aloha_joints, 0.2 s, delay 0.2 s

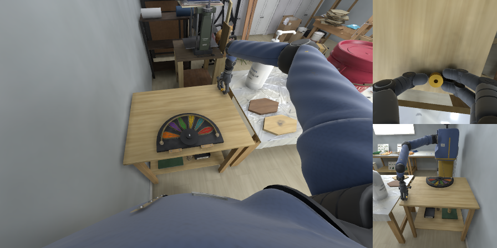R joints 88 28 -112 49 -71 13 103, 996 -386 2, 1 0 -100, 98 19 1, 29, tips 0 -26 159, 15 25 160, -15 25 160. Torso joints 696. Base. Head -4 54. Camera 132 -11 722, 59 -4 -81, -7 -100 0
[1.534, 0.482, -1.949, 0.850, -1.235, 0.227, 1.797, 0.19, 0.000, -0.026, 0.159, 0.015, 0.025, 0.160, -0.015, 0.025, 0.160, 0.696, 0.000, 0.000, 0.000, -0.068, 0.936]

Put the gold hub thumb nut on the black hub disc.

[1.534, 0.483, -1.949, 0.849, -1.234, 0.228, 1.795, 0.12, 0.000, -0.021, 0.159, 0.015, 0.020, 0.160, -0.015, 0.019, 0.160, 0.696, 0.000, 0.000, 0.000, -0.068, 0.936]
